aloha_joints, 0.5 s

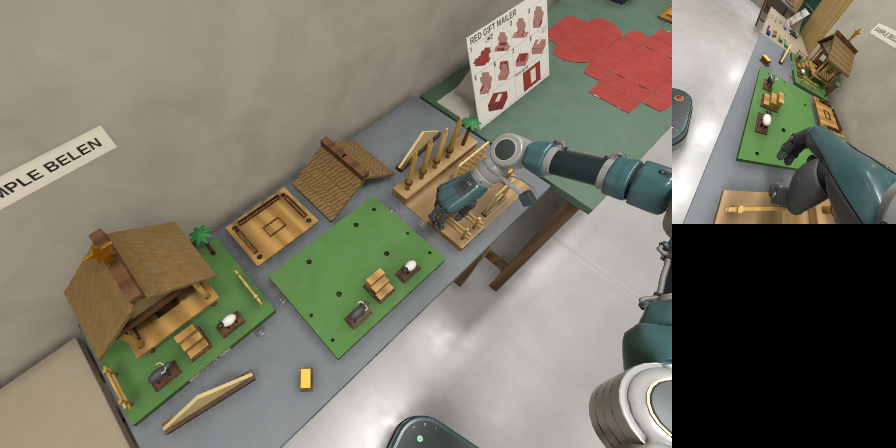R joints 81 97 -104 84 133 -58 -85, 370 -510 112, -1 -1 -100, 61 79 -1, 35, tips 15 22 124, 24 71 125, 7 71 126, -10 40 66, -22 39 60. Torso joints 738. Base. Camera 335 32 897, 29 -42 -86, -84 -54 -2
[1.420, 1.697, -1.821, 1.470, 2.322, -1.007, -1.485, 0.36, 0.015, 0.022, 0.124, 0.024, 0.071, 0.125, 0.007, 0.071, 0.126, -0.010, 0.040, 0.066, -0.022, 0.039, 0.060, 0.738, 0.000, 0.000, 0.000]

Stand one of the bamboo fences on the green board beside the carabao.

[1.399, 1.566, -1.838, 1.169, 2.418, -1.315, -1.908, 0.36, 0.015, 0.022, 0.124, 0.024, 0.072, 0.125, 0.007, 0.072, 0.126, -0.010, 0.040, 0.066, -0.021, 0.038, 0.060, 0.738, 0.000, 0.000, 0.000]
